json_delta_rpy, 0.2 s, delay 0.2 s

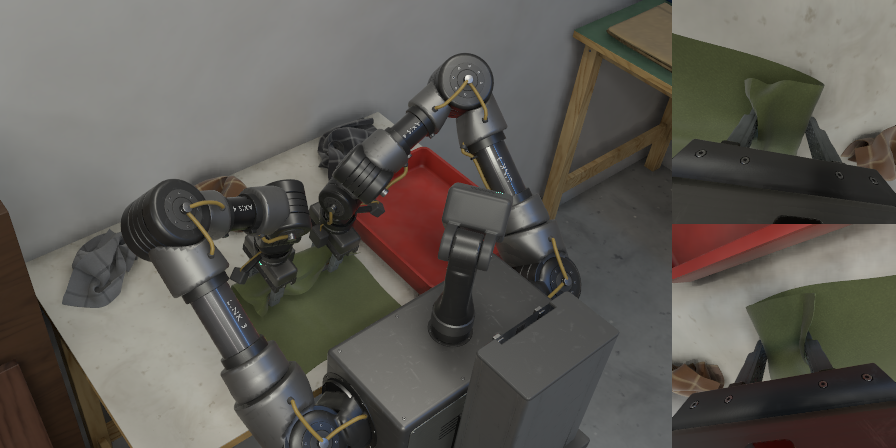R 443 -64 22, 24 0 -97, -97 2 -24, 47. L 446 81 23, 24 0 -97, 97 -1 24, 60. Base. Camera -457 659 1212, 56 -46 -69, -61 -79 3

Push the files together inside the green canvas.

{"right": {"grip": 0.42}, "left": {"grip": 0.46}}
